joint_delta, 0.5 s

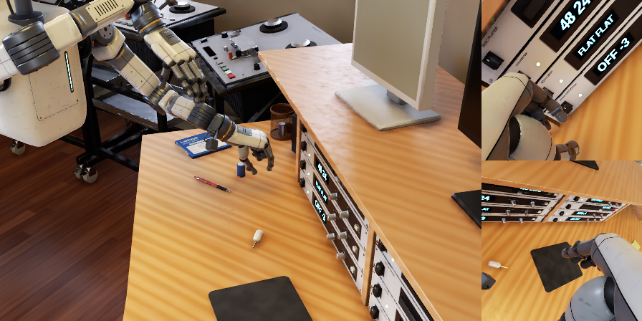R joints 114 7 -84 92 -103 95 -96, 437 74 399, 0 0 -100, 100 0 0, 96, tips 15 -12 123, 21 106 124, 4 106 125, -13 107 122, -28 104 102. L joints 17 33 -25 102 -11 -82 58, 498 302 103, 14 24 -96, -81 -54 -25, 13, tips 15 -27 125, 16 -67 126, 7 -43 74, -10 -40 66, -21 -39 59. Torso joints 589. Camera 1234 -878 916, -49 72 -49, 83 55 -2

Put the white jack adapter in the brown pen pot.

L667327404303519470398500t500500500i500500500m499500499r500500500l500500500
